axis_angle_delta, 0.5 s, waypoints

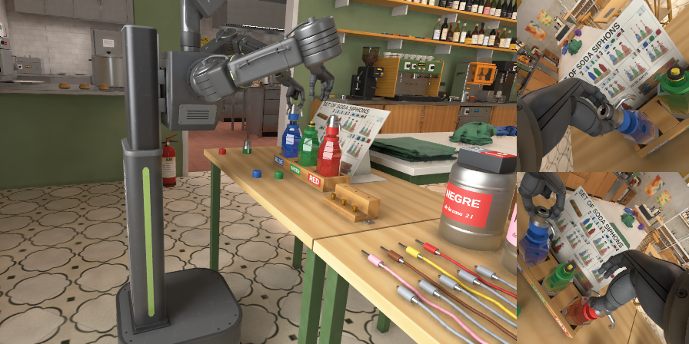R 463 -140 1051, 0 0 -100, 96 29 0, 44, tips 12 11 104, 20 68 105, 5 68 105, -8 34 55, -18 33 50. L 491 64 1002, 0 -1 -100, -100 6 0, 26, tips 13 -19 104, 20 -57 105, 5 -57 105, -9 -36 47, -18 -35 42. Base. Camera -216 -1160 1123, 40 87 -28, 91 -40 5

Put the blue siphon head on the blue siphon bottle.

right position: 0.0 0.0 0.0; gripper: 4.4; thumb: 0.0 0.0 0.0; index: 0.0 0.0 0.0; middle: 0.0 0.0 0.0; ring: 0.0 0.0 0.0; little: 0.0 0.0 0.0
left position: -0.1 -0.1 -1.0; rotation: -0.11 -0.92 -0.38 0.1; gripper: 1.1; thumb: 0.2 -1.7 -0.4; index: -0.1 1.0 -0.3; middle: 0.0 0.8 -0.3; ring: 0.0 0.0 0.0; little: 0.0 0.0 0.0
base: 0.0 0.0 0.0
